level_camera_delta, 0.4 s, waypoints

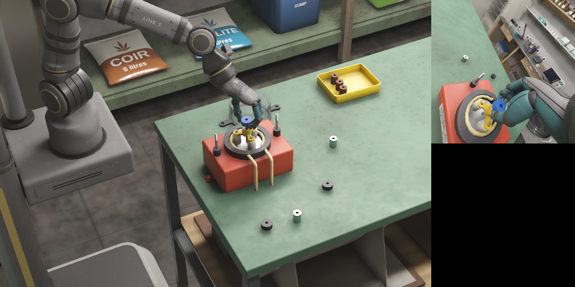R 23 1032 1281, 0 100 0, 81 0 -59, 19, tips 13 22 104, 21 53 105, 6 53 105. Base. Camera 1173, -3 65 76, 100 5 0

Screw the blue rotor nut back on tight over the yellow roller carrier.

R500507500500500500488t500508498i499497499m500496499 B500500500
